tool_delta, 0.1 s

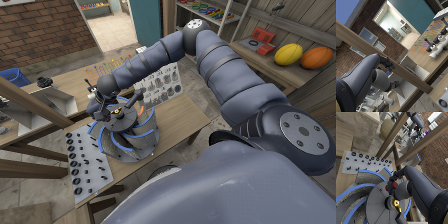R -294 462 254, 1 100 1, -100 1 -1, 10, tips 9 35 123, 23 55 123, 12 65 126, -10 43 55, -22 42 50. L -733 421 266, -32 86 38, 18 46 -87, 34, tips 15 -22 124, 23 -71 125, 6 -71 126, -10 -40 66, -22 -39 60. Base. Head -30 58. Camera 1574, 0 85 53, 100 0 0

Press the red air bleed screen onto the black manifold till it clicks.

R501504513499500497490t512532485i498493497m493476488r499500500l500500500 L501500499t500500500i500500500m500501500r500500500l500500500 B500500500
